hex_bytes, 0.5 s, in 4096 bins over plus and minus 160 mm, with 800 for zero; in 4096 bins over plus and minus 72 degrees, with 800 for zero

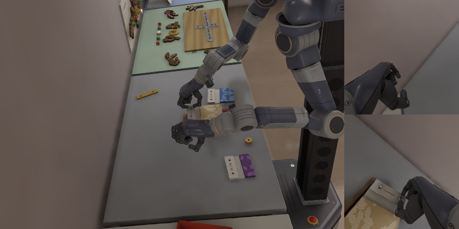R -42 886 1210, 0 100 0, -100 0 0, 7, tips 17 31 107, 18 62 108, 7 44 74, -10 40 66, -21 39 59. L -73 781 865, -54 84 -4, 81 51 -28, 22, tips 16 -21 107, 17 -72 108, 6 -44 74, -10 -40 66, -22 -39 60. Base. Camera 944, -8 60 80, 99 14 0

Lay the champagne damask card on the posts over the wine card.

8027FA8DD800800800F428058158078068057FB8008008008018047EE800800800800800800800800800C5D800800800800800800800800800800800800800800800800800800
